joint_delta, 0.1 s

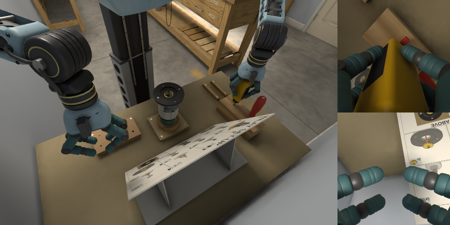R joints 59 93 -71 125 70 -71 -28, 410 -404 1074, 25 -12 -96, 44 90 0, 18, tips 19 -17 109, 19 17 109, -19 17 109, -19 -18 109. L joints 73 31 -93 88 75 -78 -87, 486 115 975, 0 0 -100, 83 56 0, 18, tips 20 15 129, 19 -19 130, -19 -20 131, -19 19 130. Torso joints 855. Base. Camera 631 -408 1442, -43 42 -80, 67 74 2

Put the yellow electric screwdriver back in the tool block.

R450525454551465546557500t500500500i500499500m500500500r500500500 L499499500498500501499507t499505500i500496500m500496500r500504500 B500500500
